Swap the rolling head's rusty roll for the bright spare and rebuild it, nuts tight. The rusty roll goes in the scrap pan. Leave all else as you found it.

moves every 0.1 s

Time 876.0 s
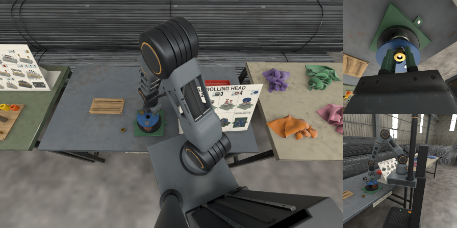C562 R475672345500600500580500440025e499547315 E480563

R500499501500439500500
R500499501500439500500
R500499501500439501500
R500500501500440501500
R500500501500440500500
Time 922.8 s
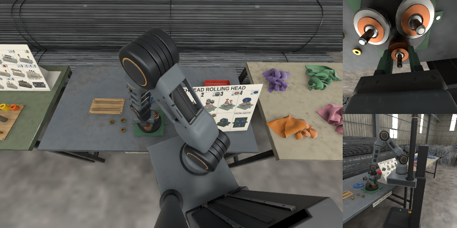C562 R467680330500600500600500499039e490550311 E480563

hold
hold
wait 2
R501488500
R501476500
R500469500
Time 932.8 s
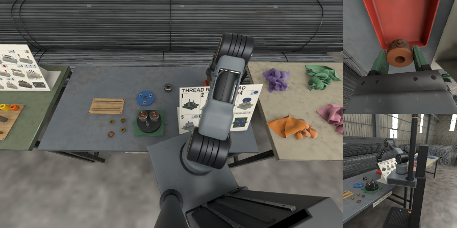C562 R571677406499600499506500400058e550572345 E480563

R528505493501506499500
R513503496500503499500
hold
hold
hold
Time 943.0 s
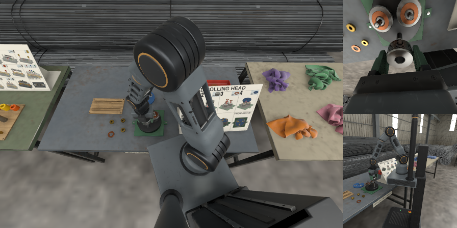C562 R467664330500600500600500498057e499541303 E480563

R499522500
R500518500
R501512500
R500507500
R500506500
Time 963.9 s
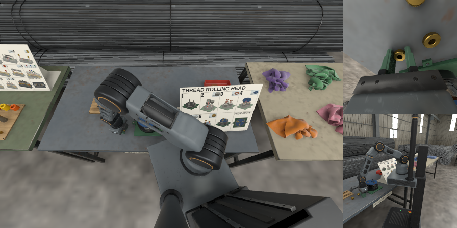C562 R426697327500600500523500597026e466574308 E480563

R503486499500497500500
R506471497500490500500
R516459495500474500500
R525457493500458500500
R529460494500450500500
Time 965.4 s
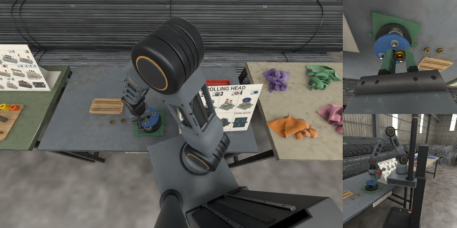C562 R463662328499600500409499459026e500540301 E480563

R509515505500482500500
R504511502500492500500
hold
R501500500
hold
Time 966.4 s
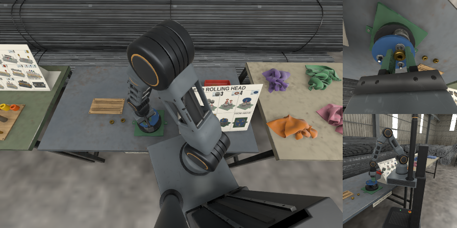C562 R466670330500600500421500439026e496544306 E480563

R500509500
R500507500
R500504500
R500502500500504500500
R500503501500525500500
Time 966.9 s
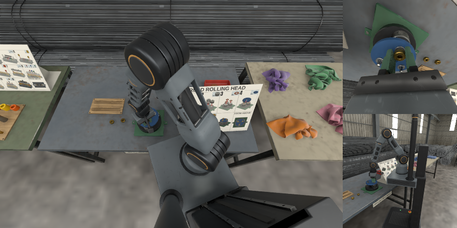C562 R466672330500600500417500444026e494545307 E480563

R500503501500548500500
R500503501500559500500
R500503501500561500500
R501503501500561500500
R501503501500561500500
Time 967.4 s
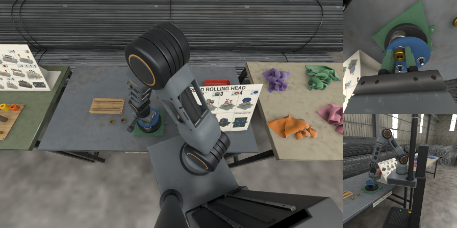C562 R466672331500600500406500535026e494545308 E480563

R501503500500561500500
R501503500500561499500
R501503500500562499500
R501503500500561500500
R500503500500561500500
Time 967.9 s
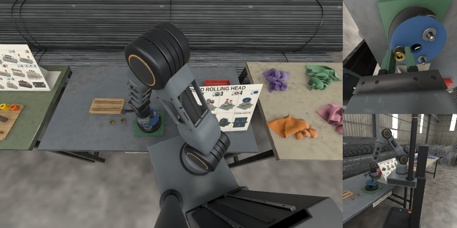C562 R467672330499600500502500600026e494545307 E480563

R500503500500561500500
R500503500500561500500
R500503500500561500500
R500503500500562500500
R500503500499562500500
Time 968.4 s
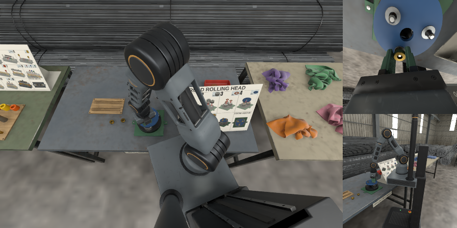C562 R466672330500600500591500542026e494545307 E480563

R500503500499562500500
R500503500500561500500
R500503500500561500500
R500503500500561500500
R500503500500562500500
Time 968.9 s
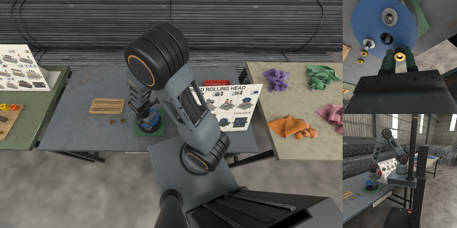C562 R466672330500600500577500437026e494545307 E480563

R500503501500561500500
R500503501500561500500
R500503501500561500500
R500503501500561500500
R500503501500557500510
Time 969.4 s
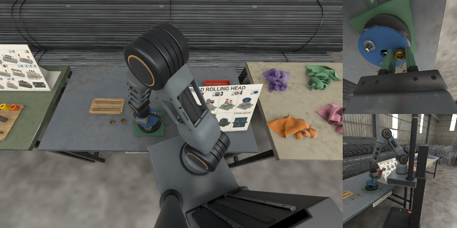C562 R466672330500600500488500401026e494545307 E480563

R500503501500536500508
R500503500500514500500
hold
hold
hold
hold
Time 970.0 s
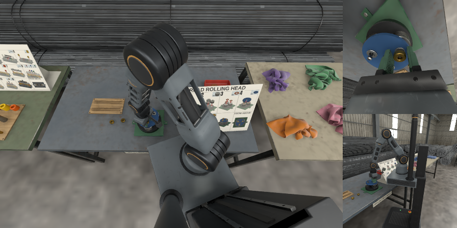C562 R466673330500600500457500410034e494546308 E480563

hold
R500500500500475500500
R500499500500450500500
R500499500500440500500
R500500500500440500500
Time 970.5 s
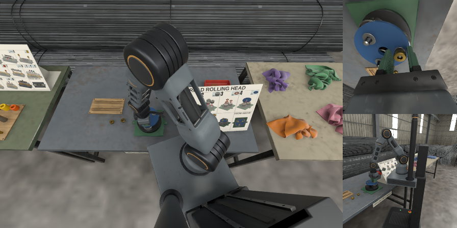C562 R466673330500600500513500401034e494546307 E480563

R500500500500440500500
R500500500500439500500
R501500500500439500500
R501500500500439500500
R500499500500440500500
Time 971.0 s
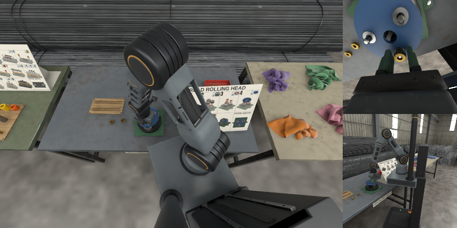C562 R466673330500600500598500479034e494546307 E480563

R500499500500439500500
R500500500500440500500
R500500500500440500500
R500500500500440500500
R501500500500439500500
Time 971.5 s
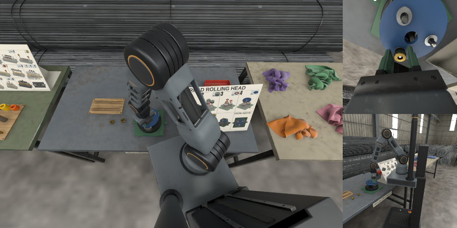C562 R466673330499600500562500579034e494546307 E480563

R501500500500440500500
R500500500500439500500
R500499500500439500500
R500499500500439500500
R500500500500440500500
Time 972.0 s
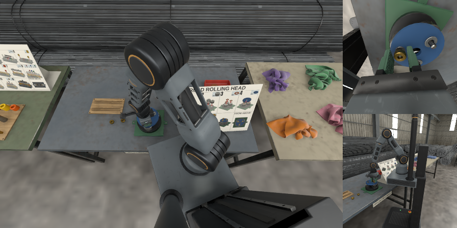C562 R466672330500600500456500590034e494545307 E480563

R500500500500440500500
R500500500500440500500
R501500500501444500466
R501500500500465500500
R500500500500487500500
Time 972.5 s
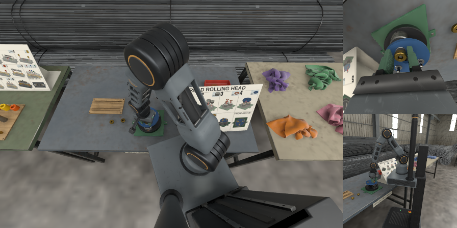C562 R467672330500600500403500524034e494545307 E480563

hold
hold
hold
R501500500500505500500
R501500500500525500500
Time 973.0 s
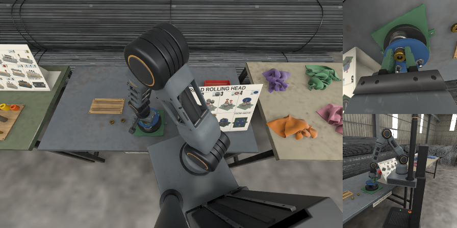C562 R467673330500600500405500530025e494545307 E480563

R501500500500547500500
R501500500500559500500
R501500500500561500500
R501500500500561500500
R501500500500562500500
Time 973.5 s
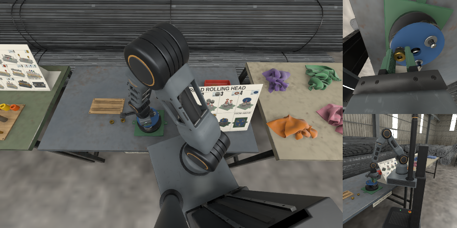C562 R467673330500600500469500595025e494545307 E480563

R501500500500561500500
R501500500500561500500
R501500500500561500500
R501500500500561500500
R501500500500562500500
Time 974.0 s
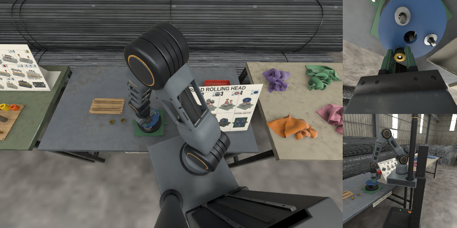C562 R467673330500600500579500561025e494545307 E480563

R501500500500561500500
R501500500500561500500
R501500500500561500500
R501500500500561500500
R501500500500561500500
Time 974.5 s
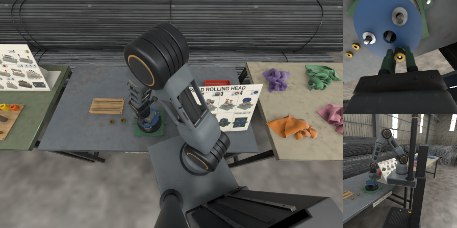C562 R467673330500600500594500466025e494546307 E480563

R501500500500562500500
R501500500500562500500
R501500500500561500500
R501500500500561500500
R501500500500561500500
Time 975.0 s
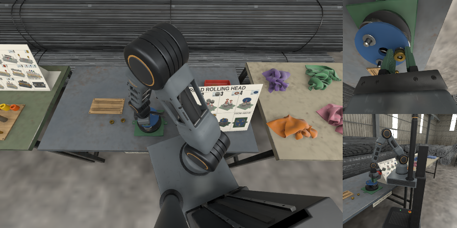C562 R467673330500600500499500400025e494546307 E480563

R501500500500557500510
R501500500500537500509
hold
R501500500500503500500
hold
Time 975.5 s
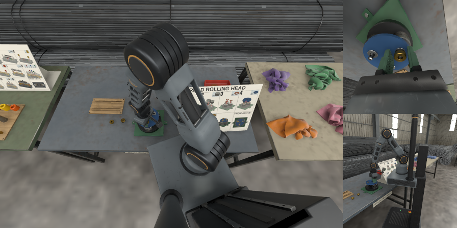C562 R467673330500600500457500410034e494546307 E480563

hold
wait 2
R500499500500475500500
R500499500499450500500
R500500499499440500500
R499500500500440500500
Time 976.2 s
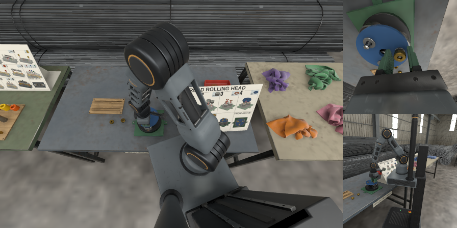C562 R467673330500600499513499401034e494546307 E480563

R500500500500439500500
R500500500500439500500
R500500500500440501500
R500500500500439501500
R500500500500439500500
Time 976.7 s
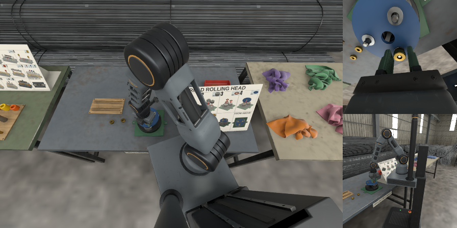C562 R467673330500600500595500468034e494545307 E480563

R500500500500440500500
R500500500500439500500
R500500501500439500500
R500500501500440500500
R500500500500440500500
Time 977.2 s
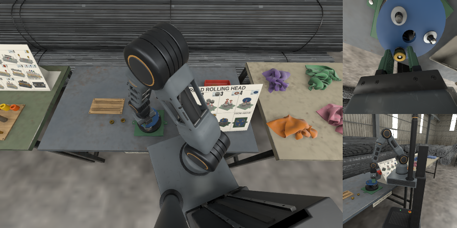C562 R466673330500600500570500572034e494546307 E480563

R500500500500440500500
R500500500500440500500
R500500500500439500500
R500500500500440500500
R500500500500440500500
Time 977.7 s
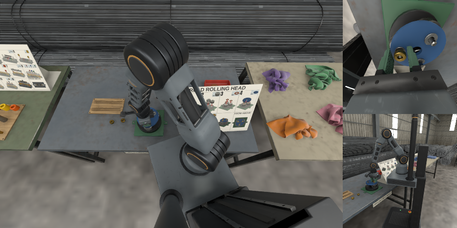C562 R466673330500600500466500594034e494546307 E480563

R500500500500440500500
R500500500500440500500
R500499500500443500466
R500499500500464500500
R500500500500486500500
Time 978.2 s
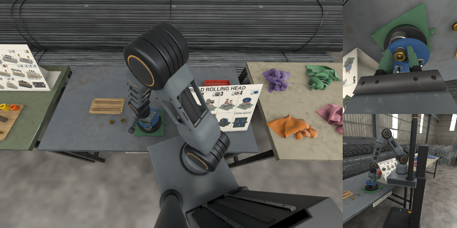C562 R466673330500600500404500528034e494545307 E480563

hold
hold
hold
hold
hold
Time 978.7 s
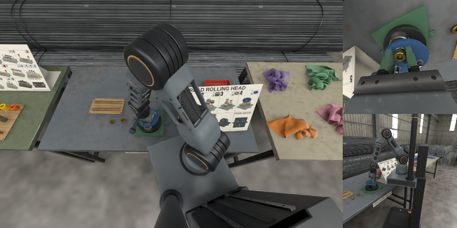C562 R466673330500600500403500523027e494546307 E480563

hold
hold
R500500500500504500500
R500500500500525500500
R500500500500547500500
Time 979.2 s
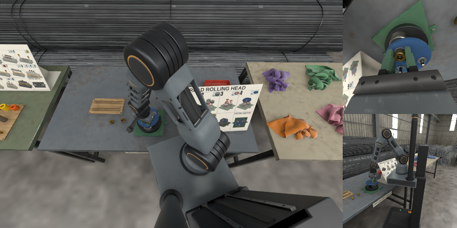C562 R466673330500600500411500547025e494546307 E480563

R500500500500558500500
R500500500500560500500
R501500500500561500500
R501500500500561500500
R501500500500561500500
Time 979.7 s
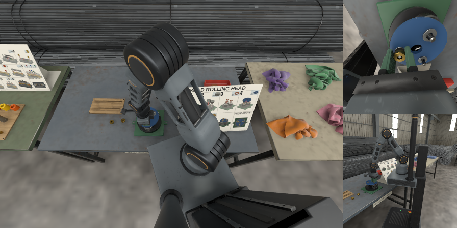C562 R466673330500600500503500600025e494546307 E480563

R501500500500560500500
R501500500500560500500
R501500500500560500500
R501500499500560500500
R500500499500560499500
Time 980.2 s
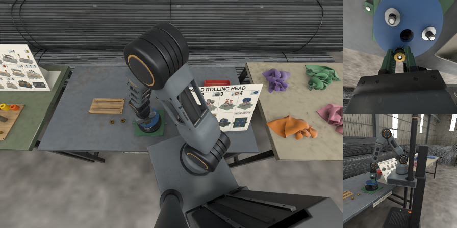C562 R466673330500600500591500542025e494546307 E480563

R500500499500560499500
R500500499500561500500
R500500499500561500500
R500500499500561500500
R500500499500560500500
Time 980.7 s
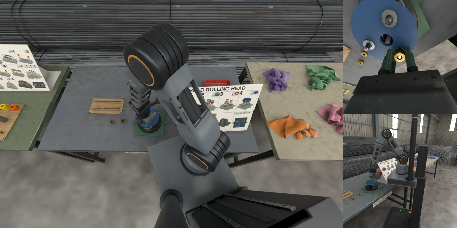C562 R466673330500600500577500436025e494546307 E480563

R500500499500560500500
R500500500500561500500
R500500500500561500500
R500500500500560500500
R500500500500557500510
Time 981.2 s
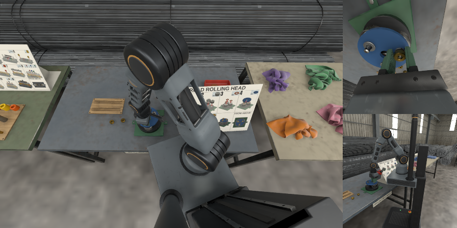C562 R467673330500600500477500403025e494546307 E480563

R500500500500536500509
R500500500500514500500
hold
hold
hold
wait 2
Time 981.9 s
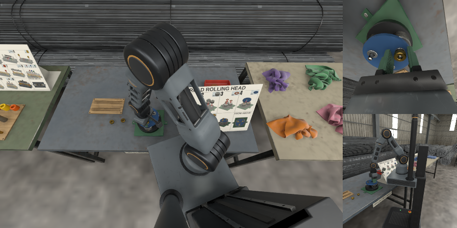C562 R467673330500600500457500410034e494546307 E480563

R500500500499475500500
R500500500499450500500
R500500500500440500500
R500500500500439500500
R500500500500440500500
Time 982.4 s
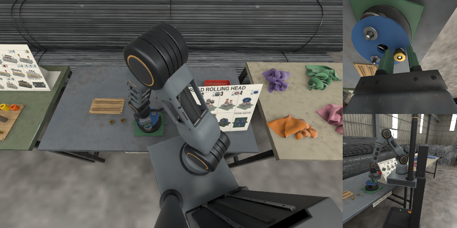C562 R467673330500600500545500410034e494546308 E480563

R500500500500439501500
R500500500500439501500
R500499500500439500500
R500500500500439500500
R500500500500440500500
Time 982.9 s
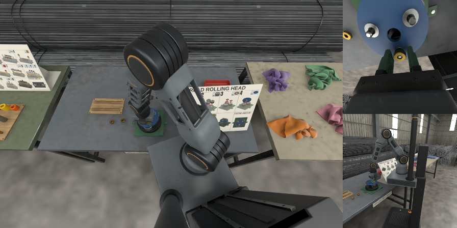C562 R466673330500600500600500501034e494546307 E480563

R500500500500440500500
R500500500500439500500
R500500500500440500500
R500500500500440500500
R500500500500439500500
